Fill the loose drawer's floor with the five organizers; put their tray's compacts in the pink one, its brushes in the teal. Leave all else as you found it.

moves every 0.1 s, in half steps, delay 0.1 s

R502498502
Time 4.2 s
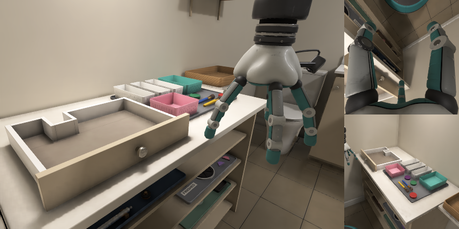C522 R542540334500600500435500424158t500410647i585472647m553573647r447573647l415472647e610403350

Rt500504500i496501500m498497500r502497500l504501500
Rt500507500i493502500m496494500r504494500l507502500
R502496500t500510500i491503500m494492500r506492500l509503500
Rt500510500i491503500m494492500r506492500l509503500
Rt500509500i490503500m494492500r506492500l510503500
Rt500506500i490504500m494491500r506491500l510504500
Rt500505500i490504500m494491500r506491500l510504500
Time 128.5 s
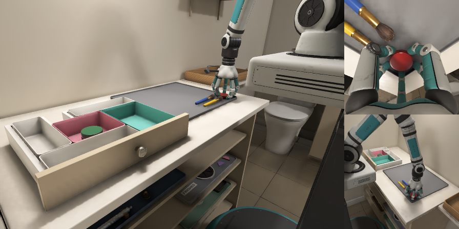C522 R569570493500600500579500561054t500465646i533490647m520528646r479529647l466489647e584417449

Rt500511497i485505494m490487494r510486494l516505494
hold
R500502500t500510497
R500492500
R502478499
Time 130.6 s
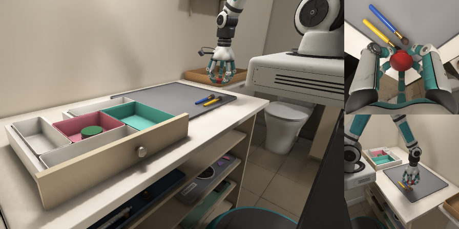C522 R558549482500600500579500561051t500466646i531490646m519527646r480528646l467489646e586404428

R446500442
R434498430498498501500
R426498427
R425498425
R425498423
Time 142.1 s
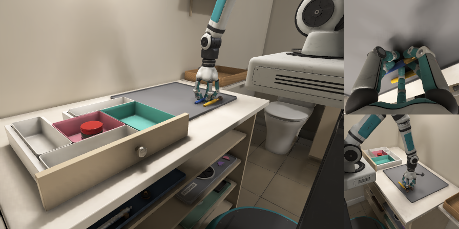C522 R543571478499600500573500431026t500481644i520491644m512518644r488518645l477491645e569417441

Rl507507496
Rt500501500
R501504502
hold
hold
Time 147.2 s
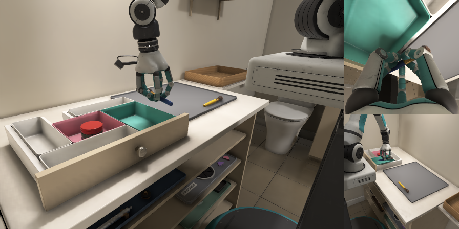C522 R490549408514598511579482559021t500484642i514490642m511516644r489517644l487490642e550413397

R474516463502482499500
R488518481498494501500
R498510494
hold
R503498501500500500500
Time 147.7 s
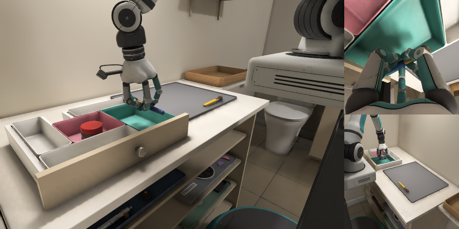C522 R482553397513598515565480573021t500484642i514490642m511516644r489517644l487490642e544418392

hold
hold
hold
hold
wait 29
R503506501
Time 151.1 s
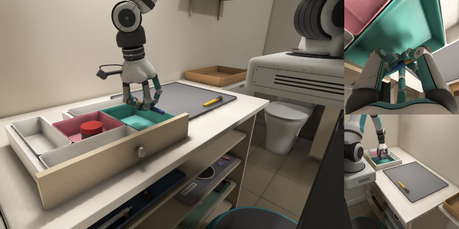C522 R482553397513598515565480573021t500484642i514490642m511516644r489517644l487490642e544418392

R501518502
R500532500
R500542500
R503544501
R503538501
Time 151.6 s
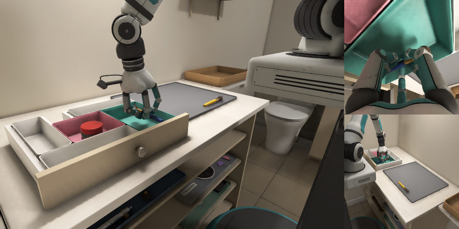C522 R481562397514598515565480573021t500484642i514490642m511516644r489517644l487490642e540422392

R502528499
R504518498
hold
R503500501
hold
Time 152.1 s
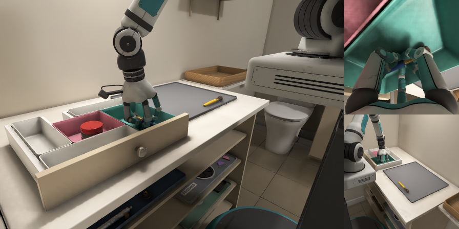C522 R481568397513598515565480573021t500484642i514490642m511516644r489517644l487490642e536426391

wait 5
Ri496505498r505491495l504505498
Rt500497501i500503500m498495497r503494497l500504500
Rt500491503i508501503m503502501r498502501l492501503
Rt500486504i513499504m507508502r494507502l486499504
Rt500488503i514499504m507509502r493508502l485499504
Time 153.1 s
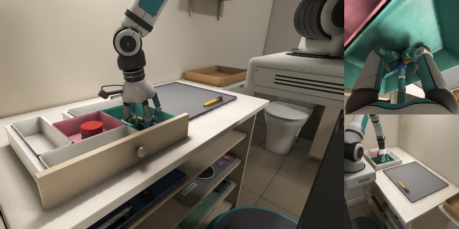C522 R481568397513598515565480573027t500479644i517490643m512518645r488518645l484490643e536426391

Ri513500503m507508502r493507502l486500503
Rt500495501i506501501m503503501r497503501l494501501
Rt500496501i502501500l498501500
Rt500495502
Ri499500500
Rt500495502
Rt500495502
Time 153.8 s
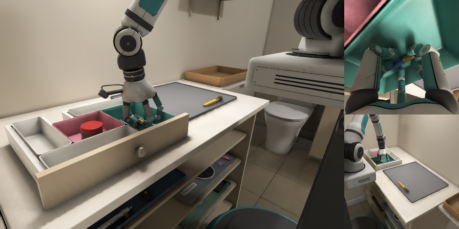C522 R481567397513598515565480573045t500471646i530490647m519525647r481525647l470490647e536426391

hold
Rt500494502
hold
R502498499t500494502
R502490499t500494502
R503476501
R503452501t500500501
R505432502t500503499
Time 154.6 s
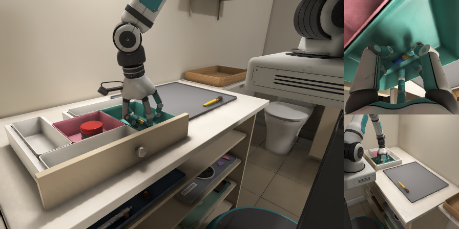C522 R481564397513598515565480573049t500465648i530490647m519525647r481525647l470490647e538424392

R517428515499508503500t500504499
R530436531499520503500t500502499i501500500m500501500r500501500l499500500
R549460551496532502500t500498499i504499500m502503500r498503500l497499500
R565484568497542503500
R573496576498548505500
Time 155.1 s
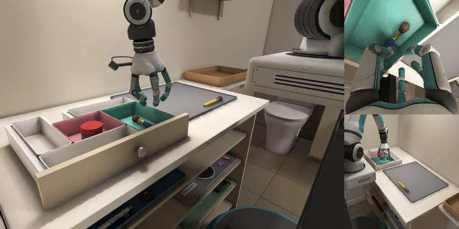C522 R489549406513599511578483561050t500467647i531490647m519527647r481527647l469490647e550413396

R573498576498550505500t500499500
R573498576498548505500
R573498576498548505500
R573498576500548504500
R575500575500548504500
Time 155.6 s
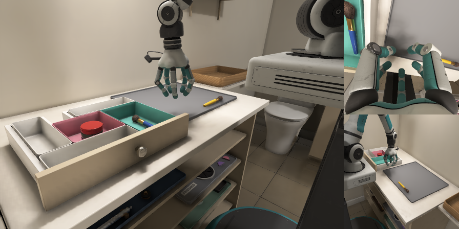C522 R509549426511599502598489519054t500465646i533489647m521528647r480528647l467489647e561407406

R575498575500548506500
R573498576502548506500
R572498574502548506500
R572498574502548506500
R575498575504548505500
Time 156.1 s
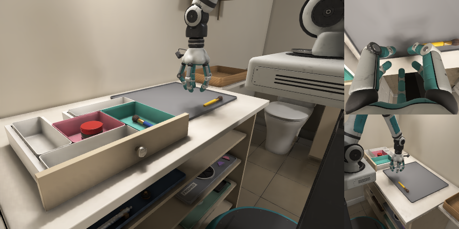C522 R528549447505600498596495472054t500465646i533489647m521528647r480528647l467489647e573403414

R575500575503548503500
R569512571503544503500
R564528564503538503500
R549546549503528503500
R532558534503516501500
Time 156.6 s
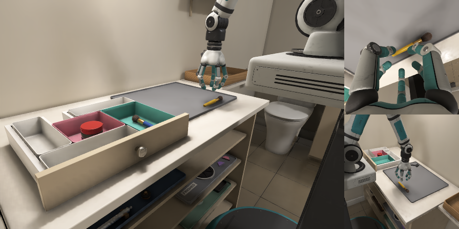C522 R547553466500600499577499436054t500465646i533489647m521528647r480528647l467489647e580404423

R517552519502506499500
R508534508502502499500
R504516500
hold
hold
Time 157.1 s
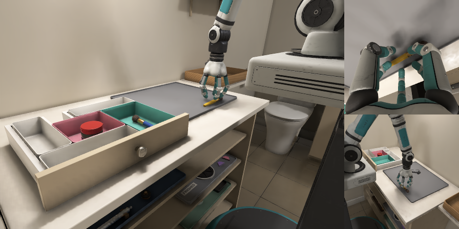C522 R550564470500600500573500432054t500465646i533489647m521528647r480528647l467489647e576409433

R500498500
hold
R501506502500498500500
R503516501
R503524501501498502500
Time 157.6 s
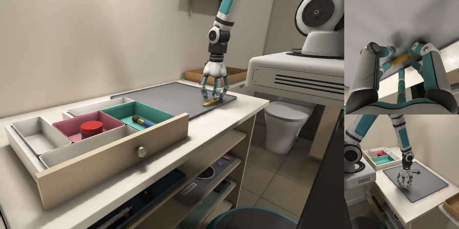C522 R550564470500600500574500432054t500465646i533489647m521528647r480528647l467489647e575410434

R503526501t500501500i498500500m499498500r501498500l501500500
R502522499t500504500i495502500m497496500r503495500l505502500
R502518499t500508500i492503500m495493500r505493500l508503500
R502510499t500510500i490503500m494491500r506491500l510503500
R502508499t500511500i489504500m493490500r508490500l511504500
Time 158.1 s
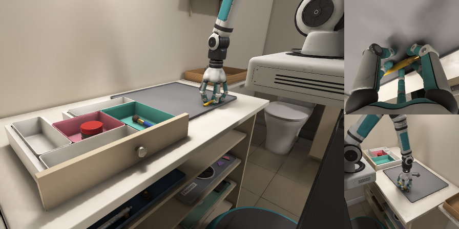C522 R550570470500600500574500433044t500471646i528491647m518525647r481524647l472491647e572413438

Rt500502499i496501498m496496498r504496498l503501498
R497512503t500503498i493502496m492493495r508493495l507503496
Rt500505496i490504493m490489492r510489492l511504493
Rt500508496i488505493m489487492r512486492l513505493
R500508504i490505495m491489494l510505495
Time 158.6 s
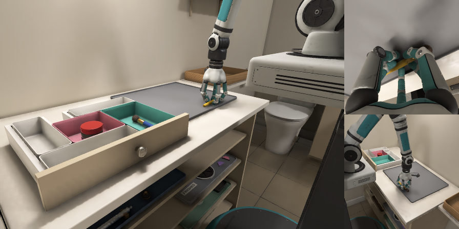C522 R550571470500600499574499433029t500480644i518492644m514519645r485520645l482492644e572414439

Ri493506496r508489495
Rm494491496l505506497
Ri495506497
hold
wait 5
R499494503
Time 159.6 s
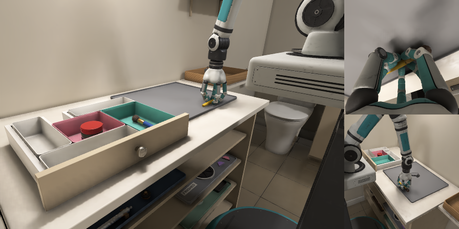C522 R550571470500600500574500433022t500485642i515491643m511517644r487518644l485491643e572414439

R501478502
R503454501
R501432497500498500500
R495424489500494500500
R486426482500490500500
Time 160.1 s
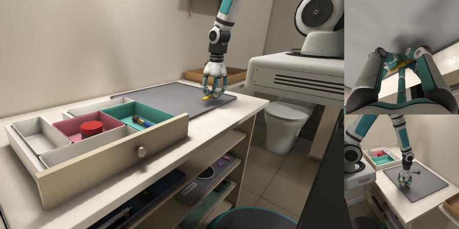C522 R550562470500600500575500434021t500485642i515490643m511517644r488517644l485490643e576408432

R472444468500482500500
R461464458500476500500
R468482464500478500500
R480494478500486500500
R492500490498494501500
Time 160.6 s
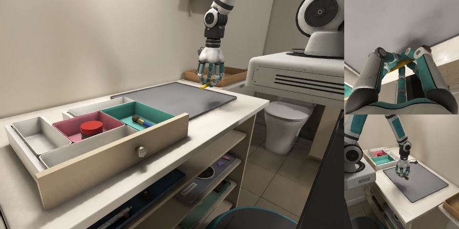C522 R542549462500600501585501447021t500485642i515490643m511517644r489517644l485490643e581402419

R499500498498498501500
hold
hold
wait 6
R502498499
hold
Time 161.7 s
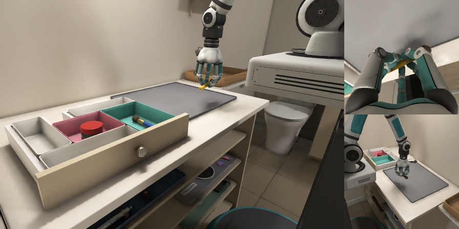C522 R541549461500600500586500449021t500485642i515490643m511517644r489517644l485490643e580402419

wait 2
R494498490501494502500
R483498479502488504500
R466498460502476506500
R449500441503466507500
R438500428503460507500
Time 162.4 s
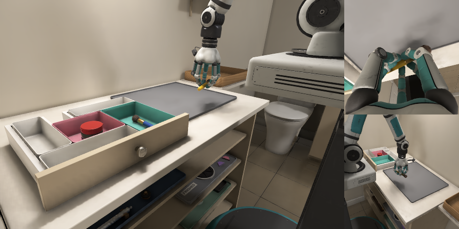C522 R536549456497600501591503458021t500485642i515490643m511517644r489517644l485490643e579402416

R432498424502456510500
R431498423500454511500
R430498421500454511500
R428498422498454512500
R429498423498454512500
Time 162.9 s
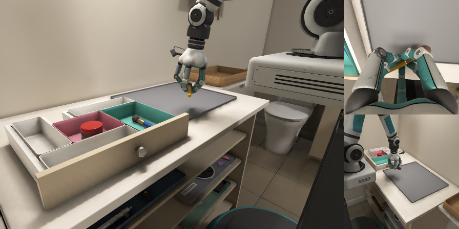C522 R517549435489599501599511498021t500485642i515490643m511517644r489517644l485490643e574402409

R429498423496454510500
R429498423496454510500
R429498423494454511500
R431498423494454511500
R429498423493454509500
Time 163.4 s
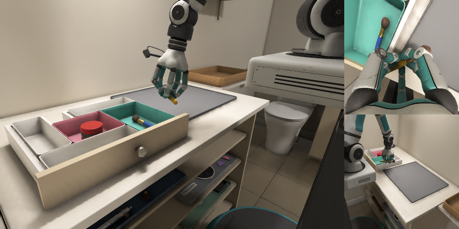C522 R497549413482598492589520540021t500485642i515490643m511517644r489517644l485490643e566404404

R429498423493456509500
R434504430492460508500
R442510440494466507500
R462516460495480504500
R483518481497492503500
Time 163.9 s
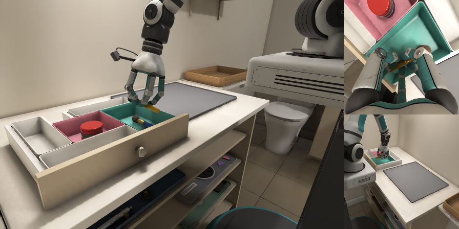C522 R478551393481596480566528570021t500485642i515490643m511517644r489517644l485490643e554411400

R498510494
R499500498
R502498499
hold
hold
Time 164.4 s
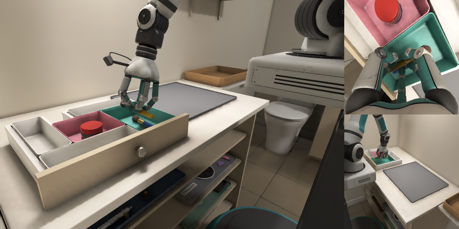C522 R476553390480596478563530572021t500485642i515490643m511517644r489517644l485490643e551413399

hold
hold
R503498503
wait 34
R502510499499500498500
R502526499
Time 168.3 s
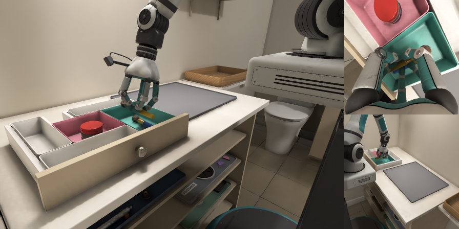C522 R476553391480595478563530572021t500485642i515490643m511517644r489517644l485490643e551413399

R502542499
R502548499
R503540501
R504526500
R504510500
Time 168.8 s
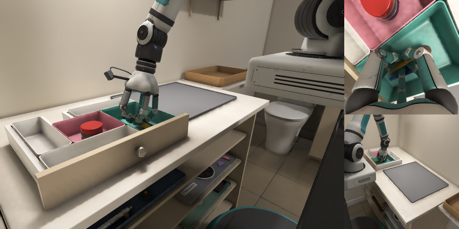C522 R476563390481596478564529572021t500485642i515490643m511517644r489517644l485490643e543419400

hold
hold
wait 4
Rt500499501i496505498m495493496r505492496l504505498
Rt500493503i502503501m499498499r501498499l498503501
Rt500487504i511500503m505505501r495505501l489500503
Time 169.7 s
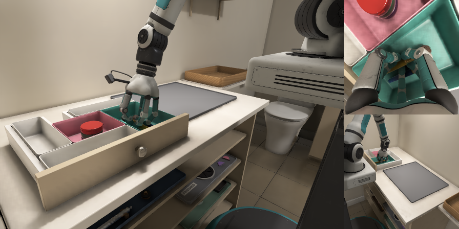C522 R476566390481596478563529572022t500484642i515490643m511517644r489517644l485490643e542419400

Rt500486504i514499503m507508502r493508502l486499503
Ri514499503m507508502r493508502l486499503
Ri509500502m506507502l491501502
Ri503501501m504506502r499502501l497501501
Ri500501500
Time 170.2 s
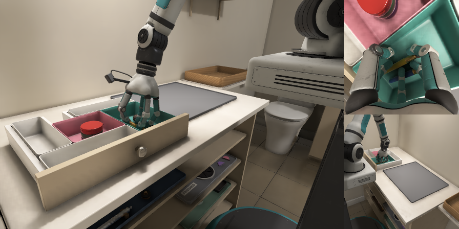C522 R476565390481596478563529572046t500469647i530490647m518524646r481526647l470490647e543419400

hold
Rr500499500
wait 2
R503488501
R503472501
R502448499m499500500
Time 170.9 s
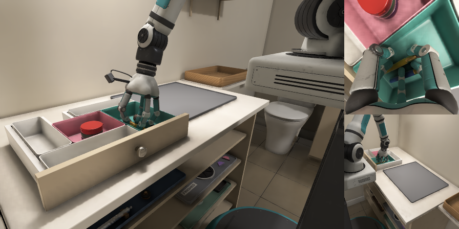C522 R476565390481596478563529572048t500469647i530490647m520527647r481525647l470490647e543419400

R504428500m498498499
R508418499
R515418500502500499500t500498500i501499500m500499500r499501500l499500500
R537428500505500496500t500495500i505498500m502503500r497504500l496499500
R559444497508500492500t500492500i508497500m505506500r495507500l492497500
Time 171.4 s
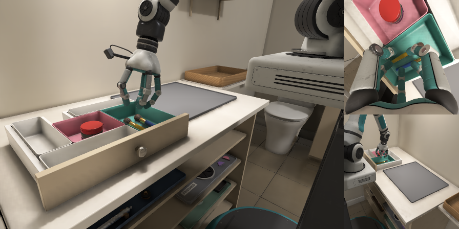C522 R477546390481596478564529572047t500469647i530490647m519526647r481525647l470490647e556409399

R574460495510500492500t500490500i510497500m506508500r494509500l490497500
R583470496511500489500t500489500i511497500m507509500r493509500l489496500
R585476497511500489500t500489500i511497500m507510500r493510500l489496500
R585478497511500489500t500489500i511496500m507510500r493510500l489496500
R584478498511500489500t500489500i511496500m507510500r493510500l488496500
